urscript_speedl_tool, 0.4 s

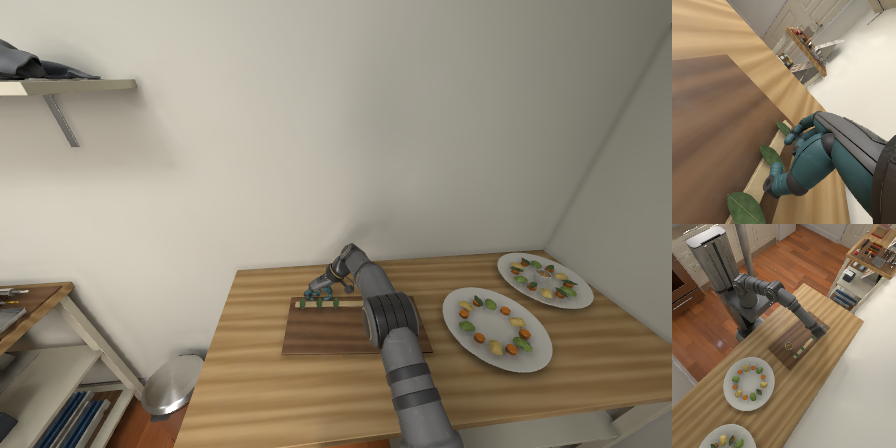R -58 658 567, -2 100 0, -100 -2 1, 18, tips 14 18 90, 14 60 92, 5 37 62. Base. Camera 688, 0 52 85, 100 0 0

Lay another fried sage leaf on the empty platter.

speedl(in_tool([-0.003, -0.001, 0.021, -0.02, 0.00, -0.02]), a=5)
rq_move(197)
set_thumb([0.000, 0.000, 0.000])
set_index([0.000, 0.000, 0.000])
set_middle([0.000, 0.000, 0.000])
set_base([0.000, 0.000, 0.000])
